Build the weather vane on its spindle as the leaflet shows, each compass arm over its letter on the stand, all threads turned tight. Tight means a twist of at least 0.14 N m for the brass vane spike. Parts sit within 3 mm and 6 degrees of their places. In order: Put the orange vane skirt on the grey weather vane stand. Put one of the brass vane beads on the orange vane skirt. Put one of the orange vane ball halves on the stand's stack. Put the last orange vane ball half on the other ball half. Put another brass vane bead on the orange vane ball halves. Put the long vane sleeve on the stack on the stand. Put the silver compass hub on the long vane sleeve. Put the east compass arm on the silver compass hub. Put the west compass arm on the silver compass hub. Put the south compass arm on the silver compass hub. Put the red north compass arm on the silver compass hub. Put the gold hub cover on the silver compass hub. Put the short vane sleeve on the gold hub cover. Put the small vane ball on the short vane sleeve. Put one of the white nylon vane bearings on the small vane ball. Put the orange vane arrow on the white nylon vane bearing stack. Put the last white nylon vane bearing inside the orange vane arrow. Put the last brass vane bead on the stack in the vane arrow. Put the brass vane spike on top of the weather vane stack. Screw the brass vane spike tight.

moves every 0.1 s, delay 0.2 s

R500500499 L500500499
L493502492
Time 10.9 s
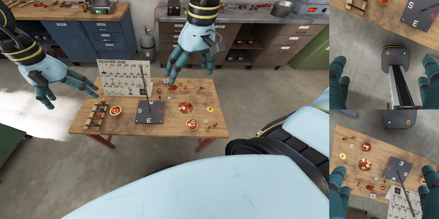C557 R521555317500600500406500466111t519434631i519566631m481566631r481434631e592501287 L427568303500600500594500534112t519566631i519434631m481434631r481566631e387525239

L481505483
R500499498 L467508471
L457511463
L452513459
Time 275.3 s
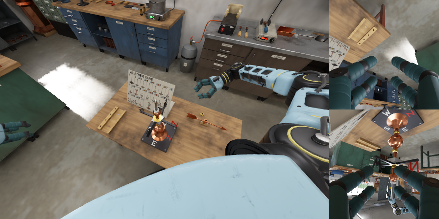C557 R551621356417553484525511404030t519476631i519523631m481524631r481476631e608557297 L371593282483587547406500465022t519519631i519481631m481481631r481519631e385551180

R506508539490556506500
R520514531486558505500
R533522519482558503500
R543529504478557501500
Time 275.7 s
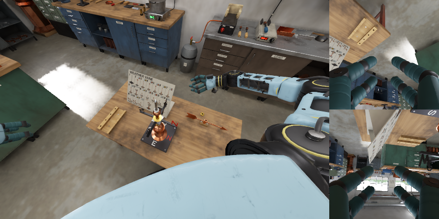C557 R547622372418546533465504406030t519476631i519523631m481524631r481476631e612557292 L371593282483587547406500465022t519519631i519481631m481481631r481519631e385551180

R549534487476555498500
R550536471474551495500
R549536457473546493500
R545533448474541492500
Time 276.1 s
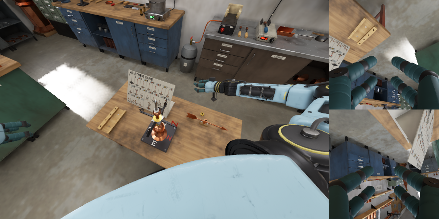C557 R561632377453558567413485452030t519476631i519523631m481524631r481476631e616555286 L371593282483587547406500465022t519519631i519481631m481481631r481519631e385551180

R539527444476535491500
R532520446478529491500
R525514452482522491500
R518509463486516493500
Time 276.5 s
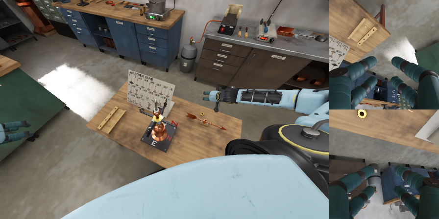C557 R578644361493580559401487506030t519476631i519523631m481524631r481476631e618552281 L371593282483587547406500465022t519519631i519481631m481481631r481519631e385551180

R512505476491510495500
R506502487
hold
hold
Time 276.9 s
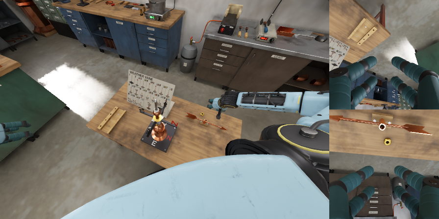C557 R585648347512589544404499529030t519476631i519523631m481524631r481476631e619551279 L371593282483587547406500465022t519519631i519481631m481481631r481519631e385551180

hold
R503504503493505502500
R505511508486509505500
R507525512479514509500
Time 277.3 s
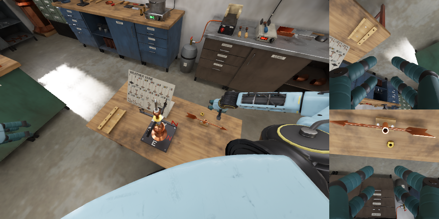C557 R586648346514590542405500531030t519476631i519523631m481524631r481476631e619551279 L371593282483587547406500465022t519519631i519481631m481481631r481519631e385551180

R507539513477516511500
R507550513478516512500
R506553510481514511500
R505548507486511509500
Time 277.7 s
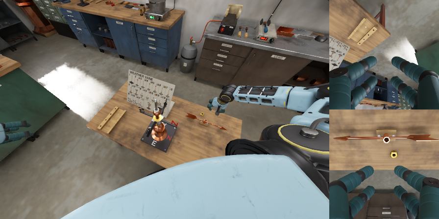C557 R588657349510598519410500545030t519476631i519523631m481524631r481476631e615556287 L371593282483587547406500465022t519519631i519481631m481481631r481519631e385551180

R504538504491508507500
R503523502
R502510500499502501500
hold
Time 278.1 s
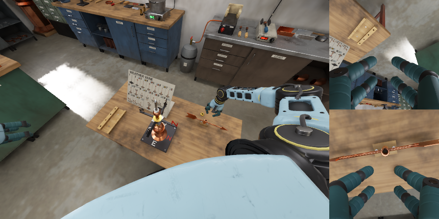C557 R590674352499600498418500557030t519476631i519523631m481524631r481476631e604568297 L371593282483587547406500465022t519519631i519481631m481481631r481519631e385551179

R500500499500500500500
R500499499
hold
hold
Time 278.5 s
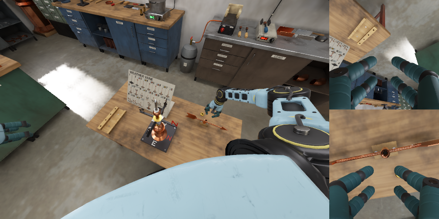C557 R590677352498600497419500558030t519476631i519523631m481524631r481476631e602571298 L371593282483587547406500465022t519519631i519481631m481481631r481519631e385551180

R498510497501500499500
R496522494502500498500
R494532492504500497500
R493534492505500497500
R495530493
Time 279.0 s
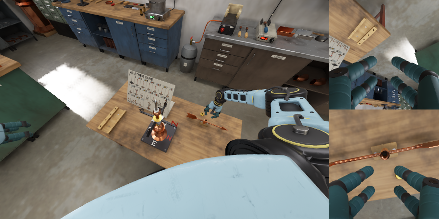C557 R589680352499600498419501558030t519476631i519523631m481524631r481476631e601572299 L371593282483587547406500465022t519519631i519481631m481481631r481519631e385551180

R497524495503500498500t500502499i500498499m500498499r500502499
R499518498i500499500m500498500r500502500
R500514499t500501500i500499500
R501508500
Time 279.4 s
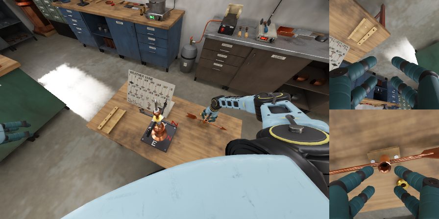C557 R588692349502600502419500558030t519477631i519523631m481524631r481476631e596579299 L371593282483587547406500465022t519519631i519481631m481481631r481519631e385551180

hold
hold
R500500499t500505500i500494500m500495500r500505500
Ri500490500
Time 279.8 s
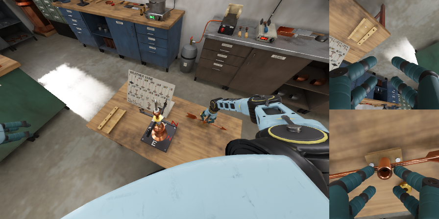C557 R588695349502600503419500558028t519478631i519522631m481522631r481478631e593582299 L371593282483587547406500465022t519519631i519481631m481481631r481519631e385551180

Rt500506500i500495500m500495500r500505500
Rt500506500i500499500m500495500r500505500
Rt500501500m500495500r500505500
Rt500505498i500491497m500493498r500507498
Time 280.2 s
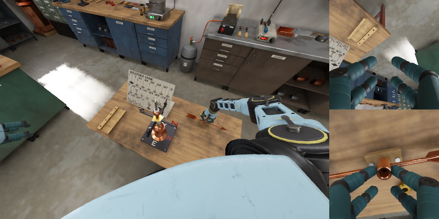C557 R588695350502600503419500558019t519482631i519517632m481518631r481482631e593582299 L371593282483587547406500465022t519519631i519481631m481481631r481519631e385551180

Rt500515493i500474488m500479489r500521489
Rt500524487i500461477m500467479r500533479
Rt500527485i500459473m500468477r500532477
Rm500473480r500527480
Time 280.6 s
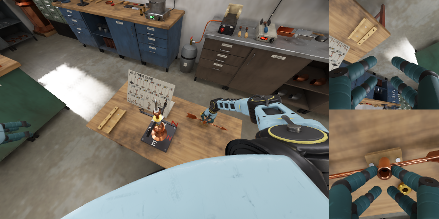C557 R588695350502600503419500558016t519485631i519517631m481510629r481491629e593582299 L371593282483587547406500465022t519519631i519481631m481481631r481519631e385551180

Rm500473481r500527481
hold
hold
R500486499
R500472499
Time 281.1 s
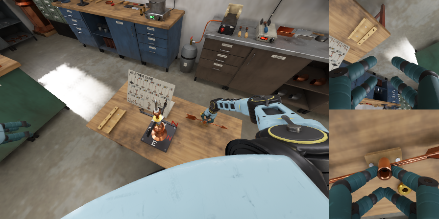C557 R588696349502600503419500558013t519486630i519516631m481505627r481495627e593582299 L371593282483587547406500465022t519519631i519481631m481481631r481519631e385551180

R501461499
R501455499
R500448499
R500442499
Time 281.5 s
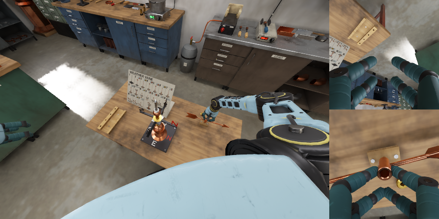C557 R588688349503600503419500558013t519486630i519516631m481505627r481495627e599576298 L371593282483587547406500465022t519519631i519481631m481481631r481519631e385551179

R499438499
R500435499
R500434499
R499433499
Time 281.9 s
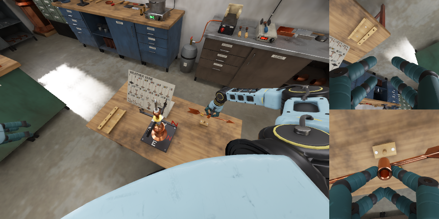C557 R588669349503600504419500558013t518486630i519516631m481505627r481495627e608564293 L371593282483587547406500465022t519519631i519481631m481481631r481519631e385551179

R496433498
R491434497
R482437495
R472441493
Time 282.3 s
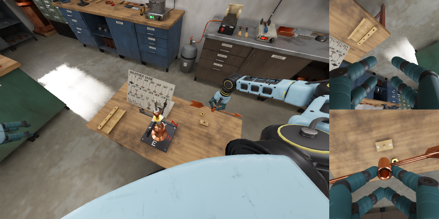C557 R587646349503600504419500558013t518486630i519516631m481505627r481495627e615554286 L371593282483587547406500465022t519519631i519481631m481481631r481519631e385551180

R462448490
R454454488
R449458487
R448459487
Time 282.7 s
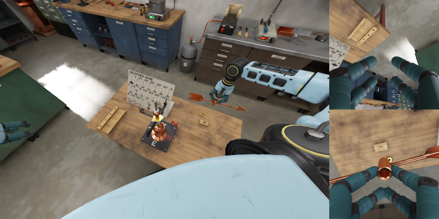C557 R579625347503600504419500558013t518486630i519516631m481505627r481495627e617550283 L371593282483587547406500465022t519519631i519481631m481481631r481519631e385551180

R448460486
R447460486499501501500e483500527
R447461486
R447460486
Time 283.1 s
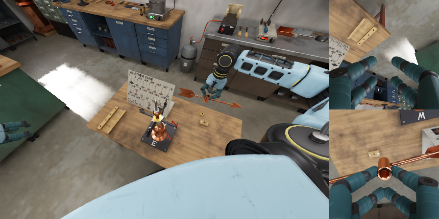C557 R561610343503600504419500558013t518486630i519516631m481505627r481495627e615551288 L371593282483587547406500465022t519519631i519481631m481481631r481519631e385551180

R447462486
R446463486
R444468485t500525487i500459472
R442472485e457495534
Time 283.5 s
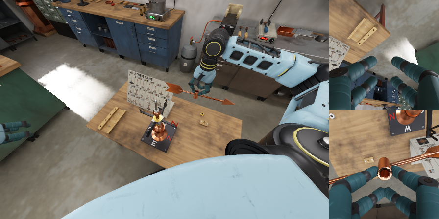C557 R542597338502600503419500559013t518486630i519516631m481505627r481495627e607551299 L371594282483587547406500465022t519519631i519481631m481481631r481519631e385551180

R440479484e453492532
R439484484
R438491483e446491525
R440495484e447488520 Le499496501
